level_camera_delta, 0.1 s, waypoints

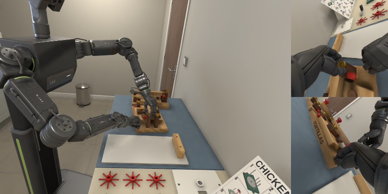R 6 573 826, 46 86 20, 53 -45 72, 0, tips 15 44 101, 22 49 107, 4 36 102, -8 36 49, -18 34 45. L 67 487 852, 0 100 0, -74 0 67, 20, tips 13 -23 105, 20 -56 106, 5 -56 106, -9 -34 56, -18 -32 50. Base. Camera 1469, 4 41 91, 100 -10 0

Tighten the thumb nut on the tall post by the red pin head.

R502515499496500502500t500508496i496483494m500498500r500500499l500500500 L501502501499501501484t502482493i498510496m499510496r500500500l500500499 B500500500
